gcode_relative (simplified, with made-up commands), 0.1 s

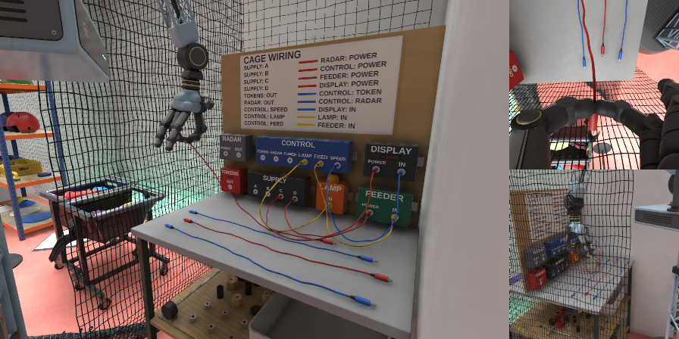R 376 474 278, -10 8 -99, -85 -52 5, 0, tips 0 -10 158, 30 98 175, 0 10 160, -30 96 176. Base. Camera 228 -478 390, 38 90 -22, 92 -39 0

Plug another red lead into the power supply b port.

G91 G1 X-6.4 Y-1.6 Z23.4 A0.2 B0.0 C-2.1 S0.2
